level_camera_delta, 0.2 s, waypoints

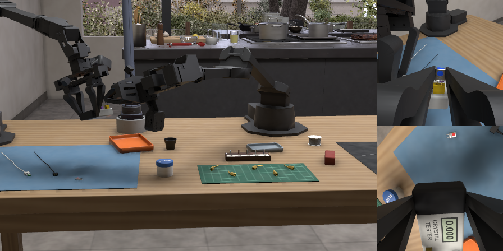R -242 268 1261, 26 94 -20, -83 33 45, 41. L -201 240 1300, -81 37 46, 53 10 84, 10. Camera 413, 0 23 97, 100 0 0

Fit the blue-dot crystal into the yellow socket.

R497501502501501502496 L497502502500500499497
